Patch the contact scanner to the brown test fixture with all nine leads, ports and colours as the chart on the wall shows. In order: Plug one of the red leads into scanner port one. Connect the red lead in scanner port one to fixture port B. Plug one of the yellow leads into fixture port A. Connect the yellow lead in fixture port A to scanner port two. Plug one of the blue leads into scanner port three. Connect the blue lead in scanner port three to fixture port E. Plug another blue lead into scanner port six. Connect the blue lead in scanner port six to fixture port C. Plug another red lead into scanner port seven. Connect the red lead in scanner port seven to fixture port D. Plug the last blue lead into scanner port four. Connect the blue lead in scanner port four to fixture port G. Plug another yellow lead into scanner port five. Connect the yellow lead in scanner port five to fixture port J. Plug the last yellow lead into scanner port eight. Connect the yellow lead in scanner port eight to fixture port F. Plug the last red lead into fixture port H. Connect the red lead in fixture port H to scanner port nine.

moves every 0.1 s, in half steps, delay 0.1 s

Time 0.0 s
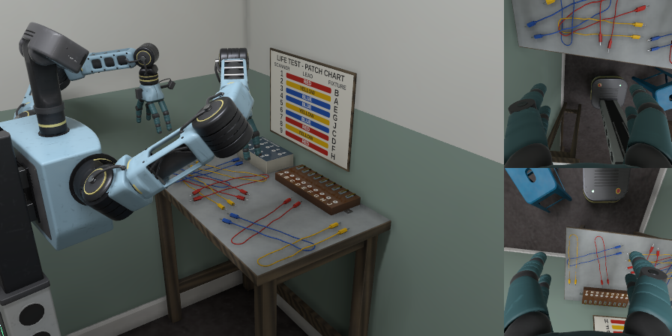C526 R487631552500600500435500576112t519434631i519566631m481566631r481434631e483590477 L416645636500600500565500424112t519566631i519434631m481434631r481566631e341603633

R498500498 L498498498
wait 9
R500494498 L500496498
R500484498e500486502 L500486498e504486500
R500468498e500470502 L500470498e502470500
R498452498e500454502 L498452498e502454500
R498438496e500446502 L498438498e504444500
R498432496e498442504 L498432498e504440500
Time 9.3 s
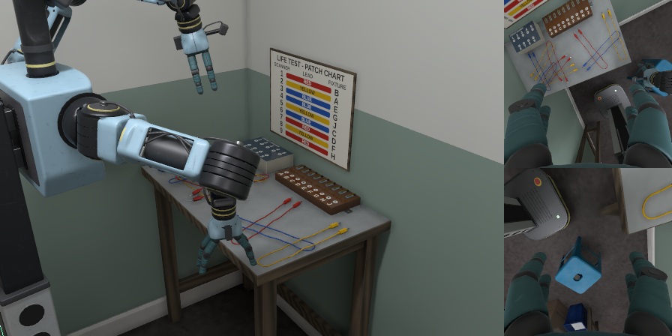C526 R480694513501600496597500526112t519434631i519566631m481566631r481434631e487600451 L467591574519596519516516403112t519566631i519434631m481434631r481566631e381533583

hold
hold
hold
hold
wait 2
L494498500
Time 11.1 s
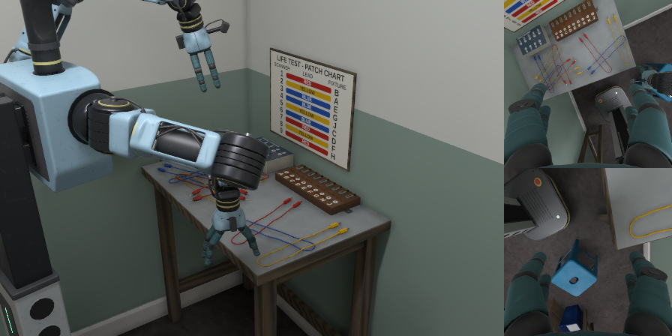C526 R483694526501600496595500531112t519434631i519566631m481566631r481434631e492600462 L468591584520596521520517404112t519566631i519434631m481434631r481566631e382532586

B545524541
B550527545
B554529549
B556530551
R496498500 B557530552
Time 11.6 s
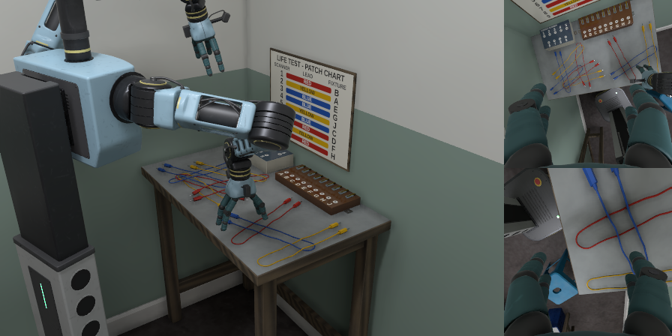C526 R489694571502600496589500545112t519434631i519566631m481566631r481434631e507600506 L465591626516596524535517408112t519566631i519434631m481434631r481566631e380532612

B557530551
B556529550
B552528547
B548525543
B543522538
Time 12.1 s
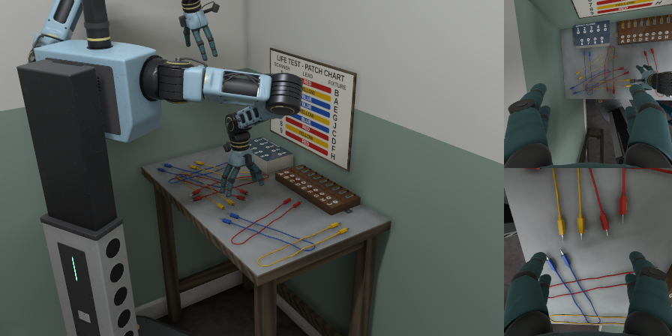C526 R487694622502600496579501561112t519434631i519566631m481566631r481434631e517600561 L454592672512596526551517416112t519566631i519434631m481434631r481566631e372532642

B536519533
B528515526
B521510518
B513506511
hold
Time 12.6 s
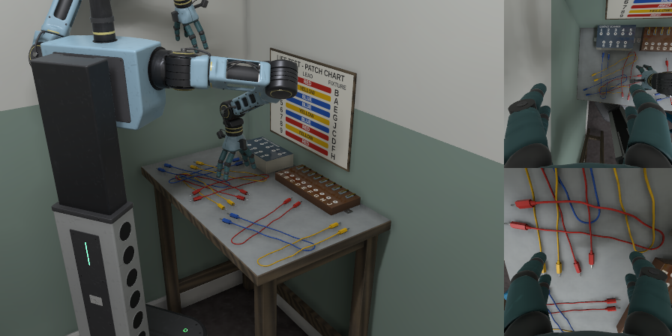C526 R482694649503600496573500568112t519434631i519566631m481566631r481434631e518600595 L444591696509596527559517421112t519566631i519434631m481434631r481566631e365532660

hold
hold
hold
hold
hold
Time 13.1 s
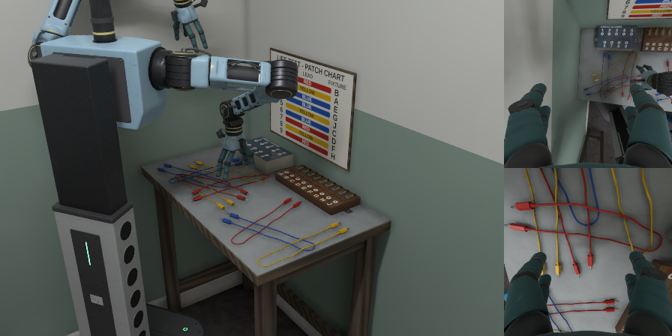C526 R482694649503600497573500568112t519434631i519566631m481566631r481434631e518600598 L444591695509596527559517421112t519566631i519434631m481434631r481566631e365532661

hold
hold
hold
R498502498t500509500i500491500m500491500r500509500
R498506500t500512500i500488500m500488500r500512500
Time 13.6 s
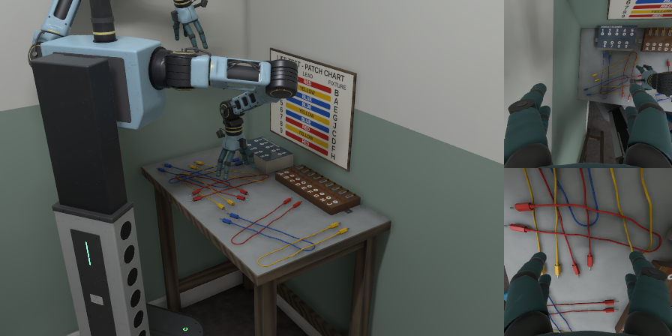C526 R482694649503600497573500568112t519434631i519566631m481566631r481434631e518600598 L444591696509596527559517421112t519566631i519434631m481434631r481566631e365532661

R500510500t500511500i500489500m500489500r500511500
R500516500t500511499i500489499m500490499r500510499
R500520498t500511499i500489499m500489499r500511499
R500524496t500511495i500489497m500489497r500511497
R502526496t500514486i500488488m500488489r500512489
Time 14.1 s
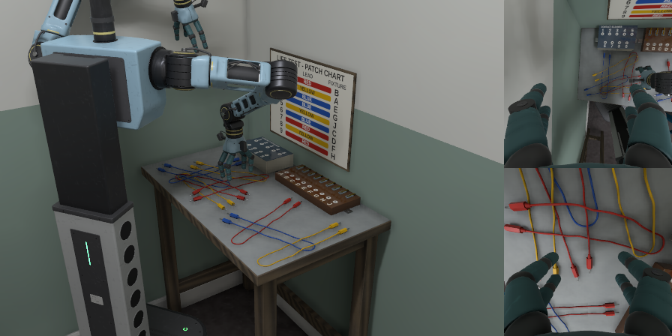C526 R483697650503600496573500568079t519453631i519548631m481548631r481452631e518601599 L444591696509596527559517421112t519566631i519434631m481434631r481566631e365532661

R502526498t500516483i500483483m500484484r500516484
R502524500t500513486i500485484m500485484r500515484
R502522500t500510490i500488488m500488487r500512487
R500518498t500507494i500491492m500491491r500509491
R500512498t500502498i500497497m500497497r500503497
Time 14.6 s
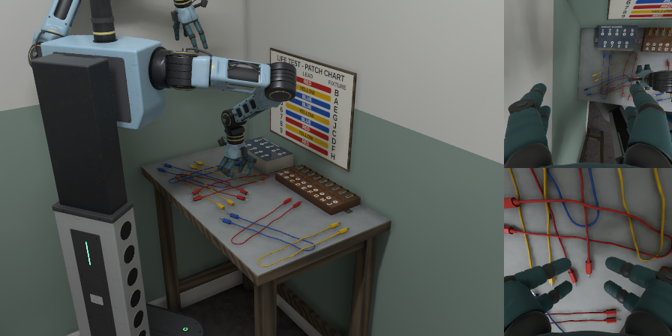C526 R483703649503600496573500568038t519474611i519528613m481528613r481472613e517603600 L444591696509596527559517421112t519566631i519434631m481434631r481566631e365532661

Rt500502499i500498498m500498498r500502498
R498502498i500501500
Rt500504498i500496498m500495498r500505498
Rt500501500i500498499m500498499r500502499
Rt500503499i500495498m500496498r500504498
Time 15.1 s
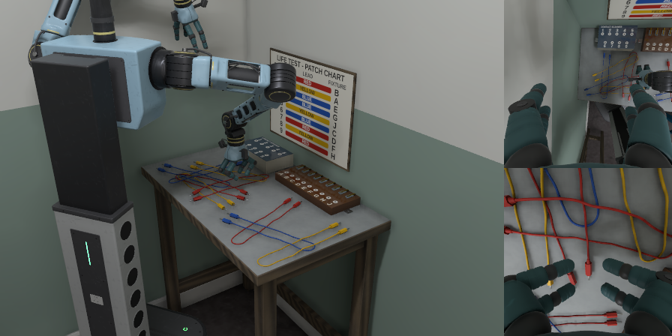C526 R484704649503600497573500568030t519478609i519524610m481523609r481476609e517603601 L444591696509596527559517421112t519566631i519434631m481434631r481566631e365532661

Rt500499501i500500499m500501500r500499500
Rt500499500m500501500r500499500
R498504500t500505500i500495500m500496500r500504500
R498526500502500500500t500505500i500496500m500495500r500505500
R498550500t500505500i500496500
R498564500t500505500i500495500m500495500r500505500
R498564500t500505500m500495500r500505500
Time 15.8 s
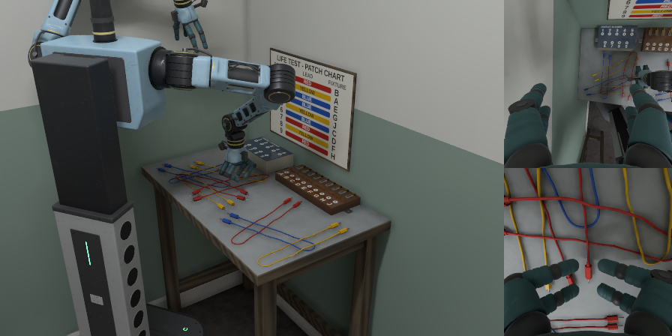C526 R484707649503600497573500568020t519483609i519519609m481519609r481481609e517605602 L444591696509596527559517421112t519566631i519434631m481434631r481566631e365532661

R498550500t500505500i500496500m500495500
R498534500t500505500i500496500m500495500r500505500
R498518498t500505500i500496500m500495500r500505500
R498508498t500505500i500496500m500495500
Rt500505500i500496500m500495500r500505500
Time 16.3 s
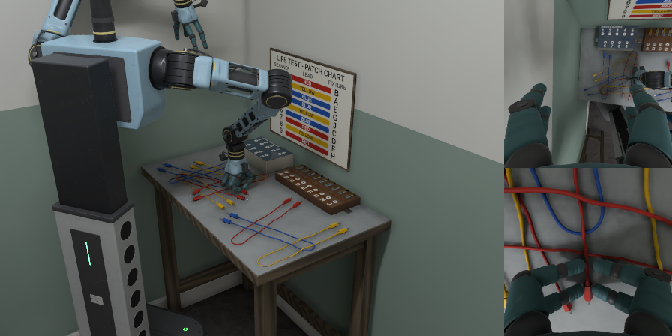C526 R484717650503600497573500568007t519490609i519513609m481512609r481488609e515609607 L444591696509596527559517421112t519566631i519434631m481434631r481566631e365532661

Rt500505500i500496500m500501500r500500501
Rt500505500i500496500m500501500r500499500
Rt500505500i500496501
Ri500495500
Rt500504499i500494499
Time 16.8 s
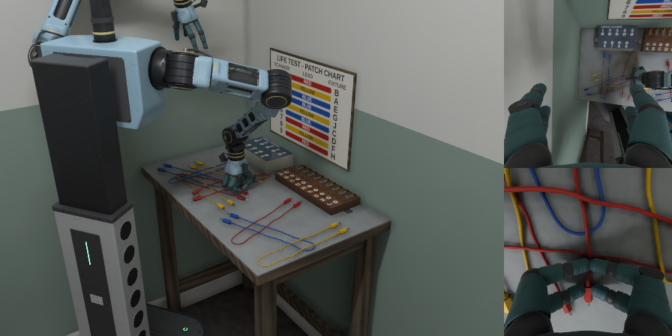C526 R484718650503600497573500568000t519496610i519509610m481511609r481489609e515610607 L444591696509596527559517421112t519566631i519434631m481434631r481566631e365532661

Ri500493498
Rt500502498i500493498
Rt500505496i500494495m500496498r500504498
R498500498
R498492498
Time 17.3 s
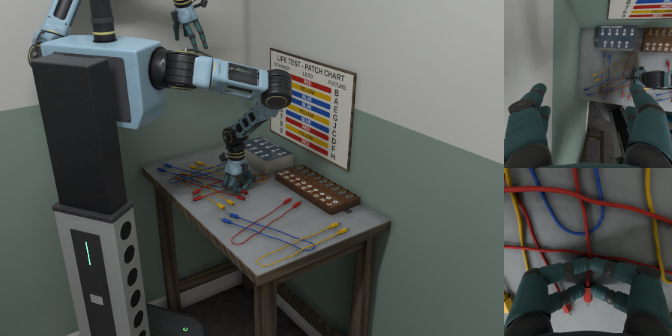C526 R484718650503600497573500568000t519496611i519508611m481510608r481489608e515610606 L444591696509596527559517421112t519566631i519434631m481434631r481566631e365532661

R498480498t500505496
R498462500
R498452500
R498460500
hold
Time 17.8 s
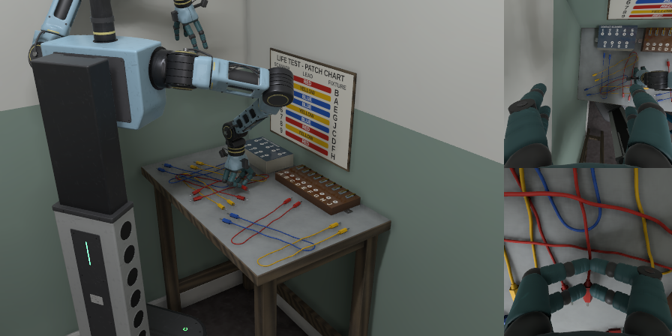C526 R484712650503600498573500568000t519496611i519509611m481510608r481490608e516607604 L444591696509596527559517421112t519566631i519434631m481434631r481566631e365532661

hold
hold
hold
R498498498
R502498494
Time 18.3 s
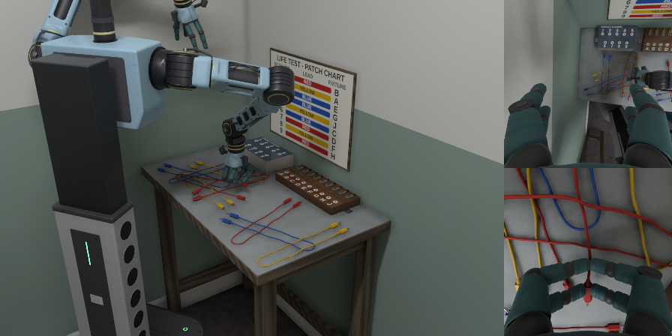C526 R484710650503600497573500568000t519496611i519509611m481510608r481490608e516606603 L444591696509596527559517421112t519566631i519434631m481434631r481566631e365532661

R509498490
R517508485
R523524481
R521536483e498506504
R513536487
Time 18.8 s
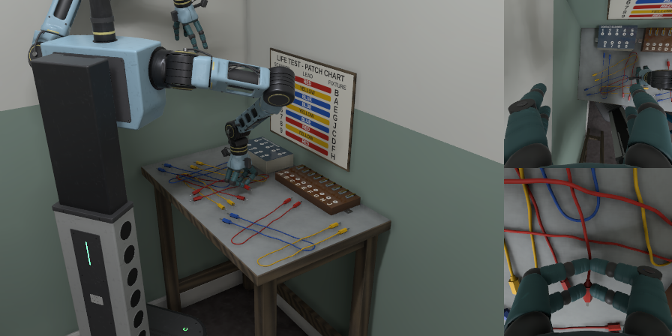C526 R487713647503600497573500568000t519496611i519509611m481510608r481490608e516606601 L444591696509596527559517421112t519566631i519434631m481434631r481566631e365532661

R504528494
hold
hold
R498500498
hold
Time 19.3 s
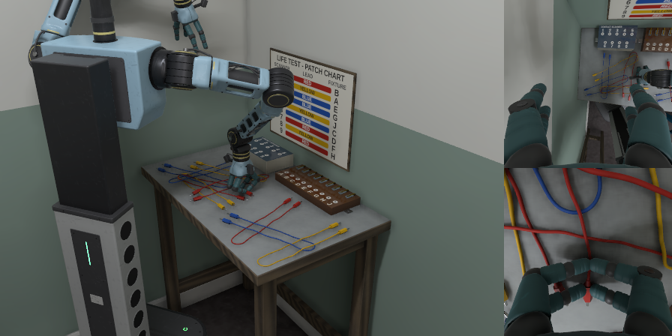C526 R488717646503600497573500568000t519496611i519509611m481510608r481490608e516608603 L444591696509596527559517421112t519566631i519434631m481434631r481566631e365532661

hold
Rt500503497i500495496m500499499r500501499
R498498500t500494499i500503498m500504500r500496500
Rt500485499i500511499m500511501r500489501
Rt500482499i500514499m500513501r500488501
hold
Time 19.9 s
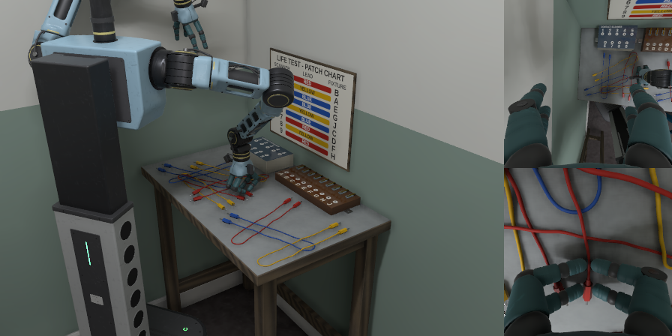C526 R488717646503600497573500568010t519487610i519514609m481515609r481484609e516608603 L444591696509596527559517421112t519566631i519434631m481434631r481566631e365532661

Rt500493499r500495500
hold
Rt500499500
hold
hold
R498496498
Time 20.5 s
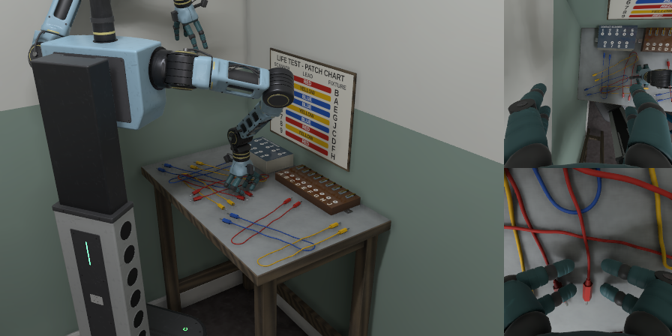C526 R488717646503600497573500568030t519477609i519523609m481523609r481477609e516607603 L444591696509596527559517421112t519566631i519434631m481434631r481566631e365532661

R498492498
R498480498
R498462500
R498452500
R498448500
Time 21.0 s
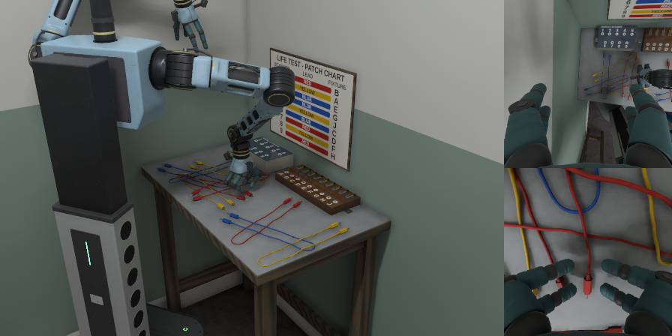C526 R488713646503600498573500568030t519477609i519523609m481523609r481477609e516606602 L444591696509596527559517421112t519566631i519434631m481434631r481566631e365532661

R498458498
R498470498
R498484498
R498492500
hold
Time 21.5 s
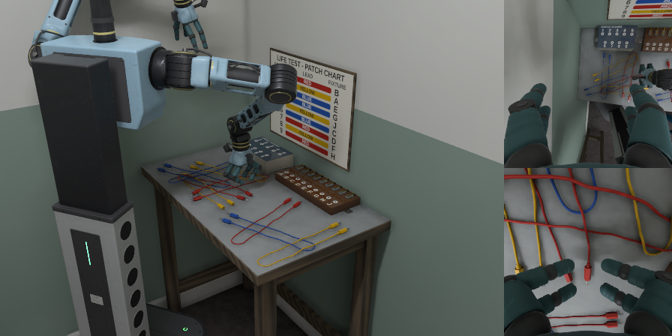C526 R488707646503600498573500568030t519477609i519523609m481523609r481477609e517603598 L444591696509596527559517421112t519566631i519434631m481434631r481566631e365532661

hold
R498520500498504498500t500505500i500495500m500495500r500505500
R498540500498508498500
R498554500498510496500t500505500i500495500m500495500r500505500
R498554500498508498500t500505500i500495500m500495500r500505500
R500542498498506498500t500505500i500495500m500495500r500505500
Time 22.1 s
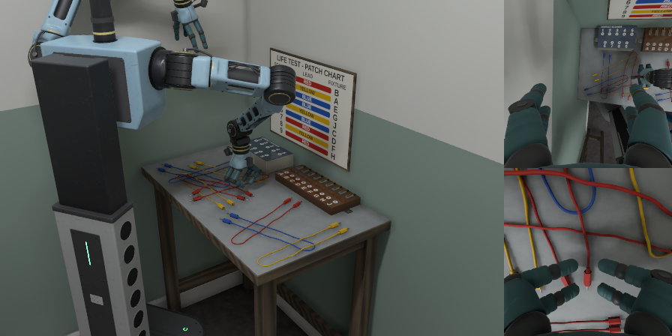C526 R488712647503600496575500566021t519482609i519519609m481519609r481481609e517605601 L444591696509596527559517421112t519566631i519434631m481434631r481566631e365532661

R500528498t500505500i500495500m500495500r500505500
Rt500505500i500495500m500495500r500505500
Rt500505500i500495500m500495500r500505500
Rt500505500i500495500m500495500r500505500
R498500500t500505500i500495500m500495500r500505500
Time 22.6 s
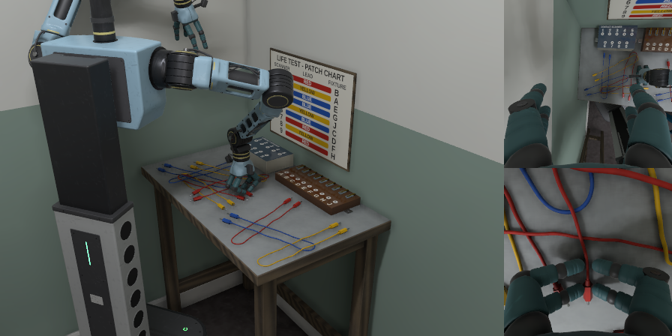C526 R488718646504600495577500564007t519489609i519512609m481512609r481488609e515608604 L444591696509596527559517421112t519566631i519434631m481434631r481566631e365532661

Rt500505500i500495500m500500499r500499500
Rt500505500i500495500m500501499r500499499
Rt500505500i500495500r500499499
Rt500506499i500494499
Rt500503497i500495496m500497498r500503498
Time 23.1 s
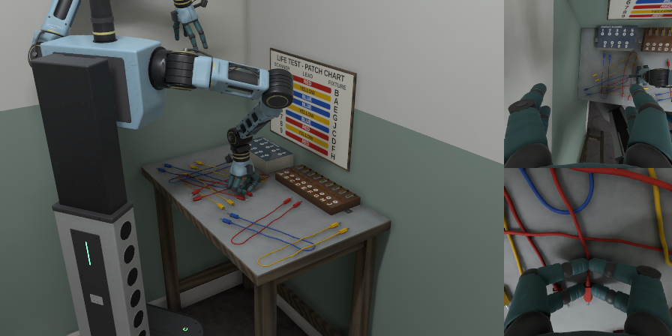C526 R488718646504600495577500564000t519494611i519508611m481512609r481489609e515608604 L444591696509596527559517421112t519566631i519434631m481434631r481566631e365532661

Rt500504496i500494495m500495497r500505497
hold
R498498498m500496498
R496490498t500505496i500493495m500496498r500504498
R496478498m500495498r500505498
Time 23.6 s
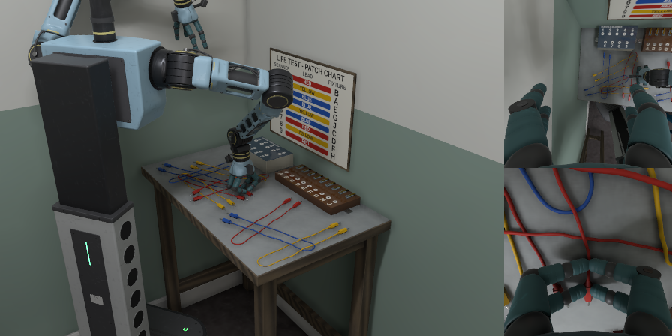C526 R488718646504600495577500564000t519495610i519508610m481510608r481490608e515608604 L444591696509596527559517421112t519566631i519434631m481434631r481566631e365532661

R498462500i500492495m500494497r500506497
R498452500t500506495i500491494m500494496r500506496
R498460498m500493495r500507495
Rt500507495i500490493
Rm500492495r500508495
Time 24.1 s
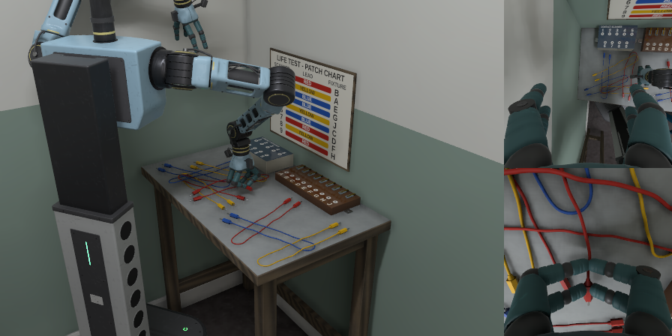C526 R488711647504600495577500564000t519495610i519507610m481510609r481490609e517606601 L444591696509596527559517421112t519566631i519434631m481434631r481566631e365532661

Rt500507494i500489492m500492494r500509494
Ri500489491m500491493r500509493
Rt500508494i500488491r500510493
Ri500488490m500490492r500510492
Rt500508493i500487490m500489492r500511492
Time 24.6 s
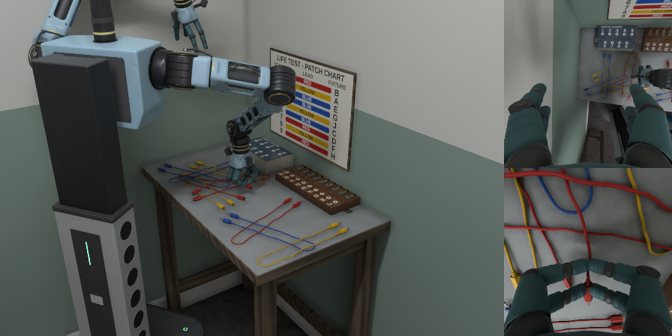C526 R488710646504600495577500564000t519495610i519507610m481510609r481491609e517605600 L444591696509596527559517421112t519566631i519434631m481434631r481566631e365532661

Rt500509493i500487489m500489491r500511491
Ri500486489m500488491r500512491
Rt500509492i500486488m500488490r500512490
R498494502502500500500t500510492i500485488m500487490r500513490
R498486504502500504500t500510491i500485487m500487489r500513489
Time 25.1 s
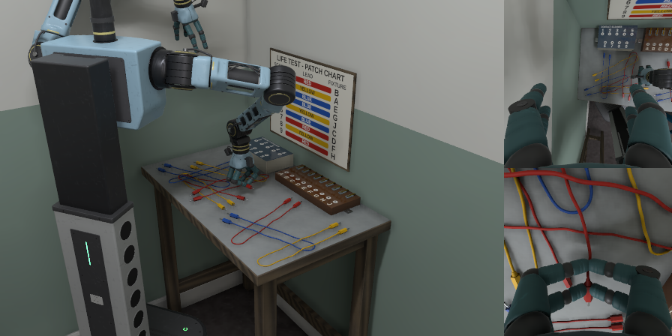C526 R488710646504600495577500564000t519496610i519507610m481510609r481491609e517605600 L444591696509596527559517421112t519566631i519434631m481434631r481566631e365532661

R495468516508500510500i500484486r500514488
R492444532515498519500t500511491m500486488
R487424555526498531500t500511490i500484485m500485487r500515487
R482410577536500544500i500483485
R481408595547506552500i500483484r500515486
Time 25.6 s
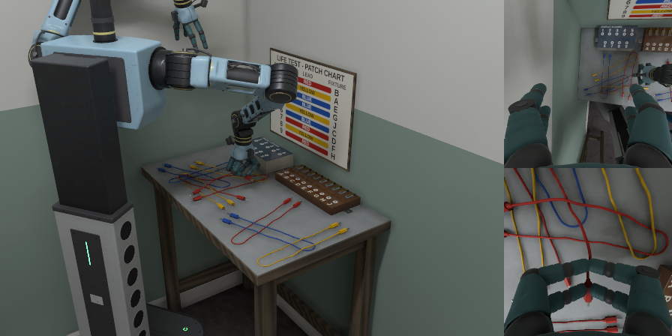C526 R487701652492600504576503565000t519496609i519507610m481509609r481491609e518602596 L444591696509596527559517421112t519566631i519434631m481434631r481566631e365532661

R483414605553516555500t500512490i500482484m500484486r500516486
R490424611553532555500t500512489i500482483m500484485r500516485
R496434610551548555500i500481482m500483485r500517485
R502442610547562556500
R507452608543574554500
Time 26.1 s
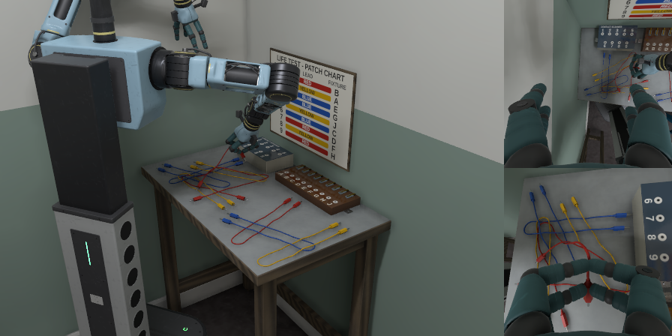C526 R483686674462583540584513553000t519496609i519507610m481509609r481491609e518599589 L444591696509596527559517421112t519566631i519434631m481434631r481566631e365532661

R511462608541580550500
R514474609540582544500
R512482614544578534500e495534552
R510488618549574520500e490540575
R510496618550570501500e481552593
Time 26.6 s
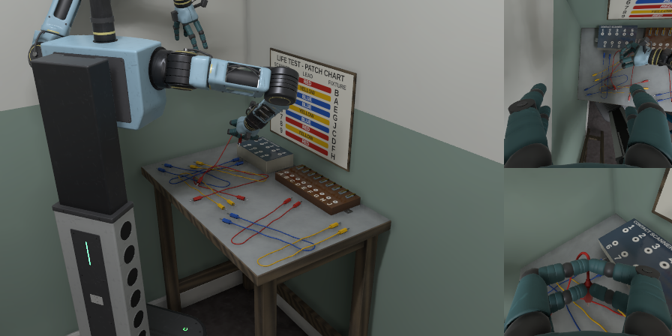C526 R486678698471554579594533512000t519496609i519507610m481509609r481491609e518603593 L444591696509596527559517421112t519566631i519434631m481434631r481566631e364532661

R512504614547568484500
R511510608543566470500
R511514600538568460500
R515520593534568456500
R518524585528570455500m500483484
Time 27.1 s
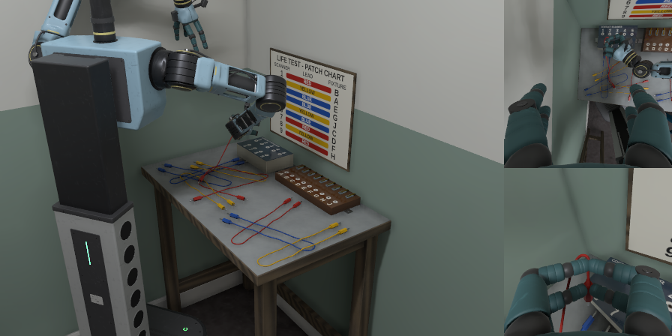C526 R490679721516527595595521478000t519496609i519506610m481509609r481491608e511615613 L444591696509596527559517421112t519566631i519434631m481434631r481566631e364532661

R528528575522570457500
R539532562514570463500
R540532542509560472500
R533526522503546482500
R520516507499530490500
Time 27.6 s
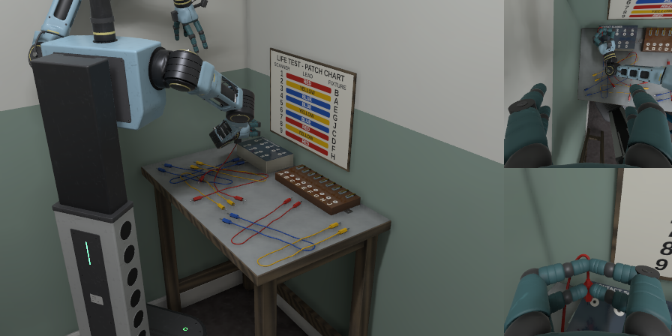C526 R499685735560505580580503440000t519496609i519506609m481509609r481492608e487631634 L444591696509596527559517421112t519566631i519434631m481434631r481566631e365532661

hold
R502502496
R500500496500502498500
hold
hold
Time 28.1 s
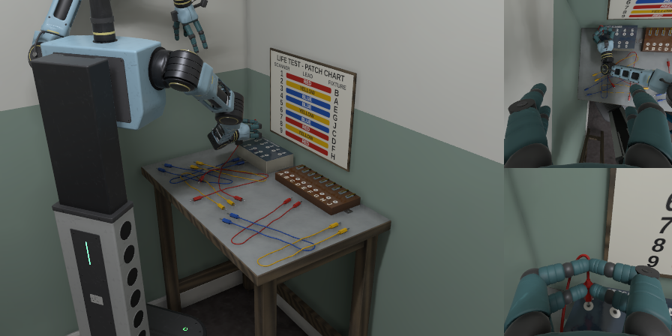C526 R501686735567504574574500432000t519496609i519506609m481509609r481491608e478634638 L444591696509596527559517421112t519566631i519434631m481434631r481566631e365532661

R498498500500500500500
hold
hold
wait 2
R500500500
R502504500
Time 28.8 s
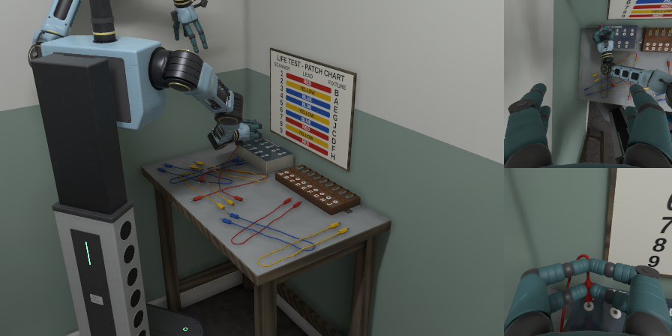C526 R501686736567504574574500432000t519496609i519506609m481509609r481491609e478635638 L444591696509596527559517421112t519566631i519434631m481434631r481566631e365532661

R502508500
R500512500
R500512500
R498512498
R498514498
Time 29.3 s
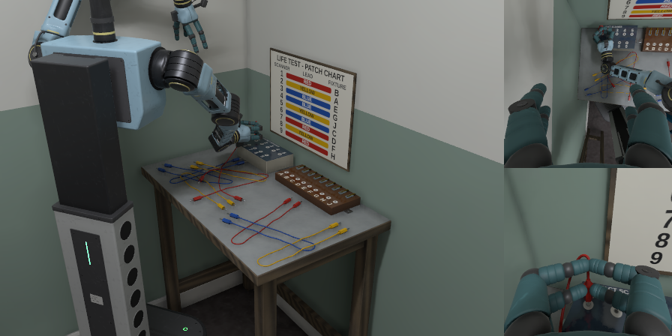C526 R502689736567503574574500433000t519496609i519506609m481509609r481491609e475636639 L444591696509596527559517421112t519566631i519434631m481434631r481566631e365532661

R498514498
R498516498
R498518498 L498500500
R498516498r500517484
R498518496
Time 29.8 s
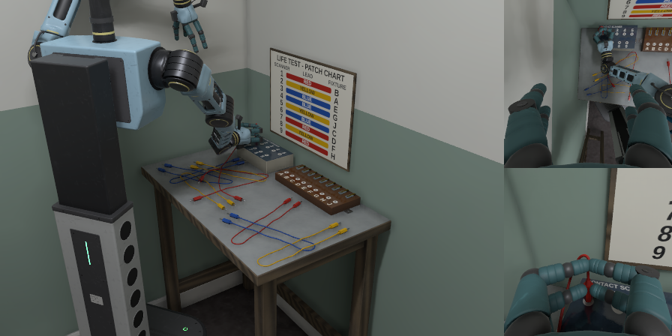C526 R502691736568503574574500432000t519496609i519506609m481509609r481491609e470637640 L443591696509596527559517421112t519566631i519434631m481434631r481566631e365532661

R498520496
R498520496
hold
R500500498500500500500
R498500498
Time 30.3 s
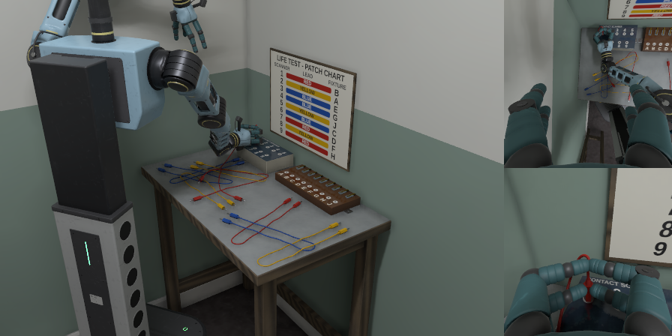C526 R502692736568503574574500432000t519496609i519506609m481509609r481491609e464638641 L443591695509596527559517421112t519566631i519434631m481434631r481566631e365532661

hold
hold
hold
R498500496500500500500
Ri500482483r500516485
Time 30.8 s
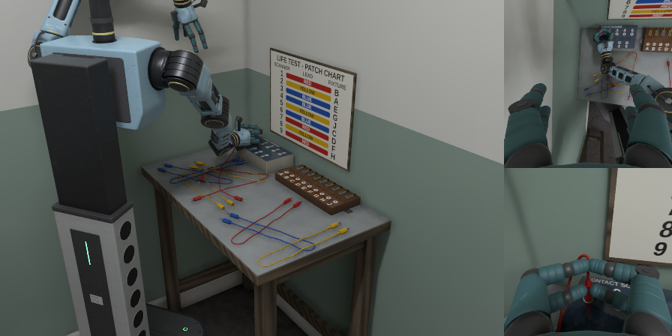C526 R502692736568503574574500432000t519496609i519506609m481509609r481491609e466638640 L444591696509596527559517421112t519566631i519434631m481434631r481566631e365532661

R492498490t500505493i500489489m500489490r500510490
R483494483502498498500t500492498i500504497m500502497r500497497
R466484468506496498500t500483500i500515500m500512500r500487500
R449468449512494499500t500483501i500518501m500514500r500486500
R444440427525498517500i500514502
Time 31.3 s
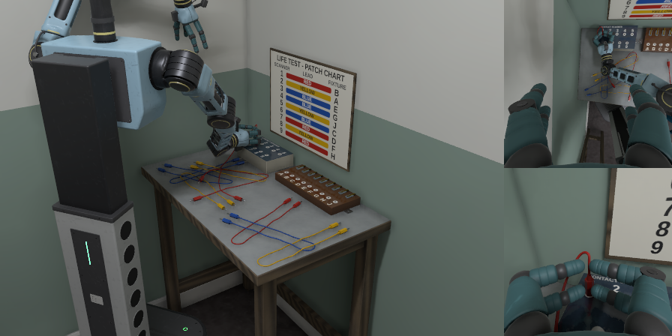C526 R499692734567502574574500433012t519485608i519513608m481514608r481486608e471638639 L444592696509596527559517421112t519566631i519434631m481434631r481566631e365532661

R445418413538502540500m500506501r500494501
R457408408552508571500
R471410411561514593500
R482424419564520607500
R490442424564524613500
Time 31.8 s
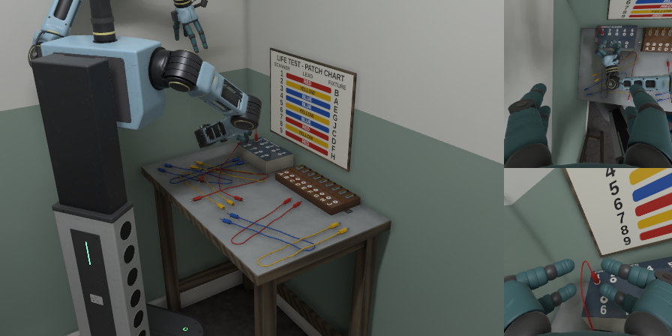C526 R490677717568508573562547437030t519477609i519523609m481523609r481477609e492634627 L444591696509596527559517421112t519566631i519434631m481434631r481566631e365532661

R492460430562528615500e543494432
R493472432560534615500
R491484432556540613500
R487492433552546614500
R483498433548552612500
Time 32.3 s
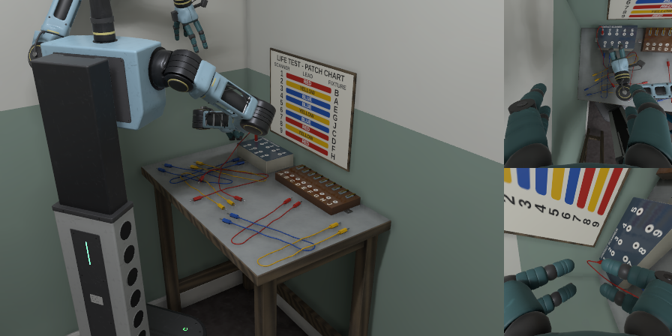C526 R489672703566535567490592462030t519477609i519523609m481523609r481477609e501633612 L444591696509596527559517421112t519566631i519434631m481434631r481566631e365532661

R479502435544558610500
R477508435539564606500
R475510433533570604500
R471514433529576601500
R471514433523582597500
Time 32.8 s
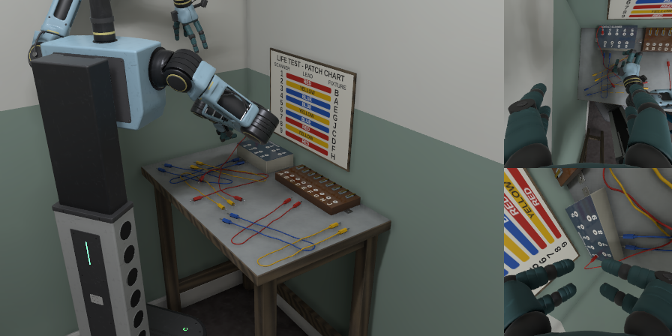C526 R485674690553564555421561505030t519477609i519523609m481523609r481477609e502635600 L444591696509596527559517421112t519566631i519434631m481434631r481566631e365532661

R469516434517586593500e486518463
R469516434511590590500
R468520432504594584500
R470522429498598580500
R472526423492602577500
